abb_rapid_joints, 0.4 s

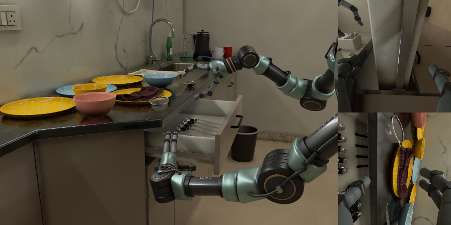R joints 12 48 124 40 -63 17, 600 -327 231, 87 16 -47, 46 10 88, 86, tips 0 -52 145, 12 51 147, -12 51 147. L joints 30 -11 47 -95 70 76, 607 -97 36, 22 -97 0, 0 0 -100, 120, tips 0 69 145, 12 -68 147, -12 -68 147. Torso joints 551. Camera 280 894 470, 31 -91 -27, -95 -32 -1
T_ROB_R: MoveAbsJ [11.7,47.9,124.0,40.3,-63.0,17.0], vmax, fine, tool0;
T_ROB_R: g_MoveTo 85.7;
T_ROB_R: Set_thumb [0.0,-51.7,145.5];
T_ROB_R: Set_index [11.5,51.1,146.9];
T_ROB_R: Set_middle [-11.5,51.1,146.9];
T_ROB_L: MoveAbsJ [30.3,-10.9,46.5,-94.8,69.9,76.3], vmax, fine, tool0;
T_ROB_L: g_MoveTo 120.1;
T_ROB_L: Set_thumb [0.0,69.4,145.3];
T_ROB_L: Set_index [11.5,-67.8,146.7];
T_ROB_L: Set_middle [-11.5,-67.9,146.7];
Set_torso [551.0];

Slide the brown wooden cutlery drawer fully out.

T_ROB_R: MoveAbsJ [21.8,38.2,118.3,43.2,-79.3,23.0], vmax, fine, tool0;
T_ROB_R: g_MoveTo 86.0;
T_ROB_R: Set_thumb [0.0,-51.8,145.4];
T_ROB_R: Set_index [11.5,51.4,146.9];
T_ROB_R: Set_middle [-11.5,51.4,146.9];
T_ROB_L: g_MoveTo 120.4;
T_ROB_L: Set_index [11.5,-68.5,146.7];
T_ROB_L: Set_middle [-11.5,-68.5,146.7];
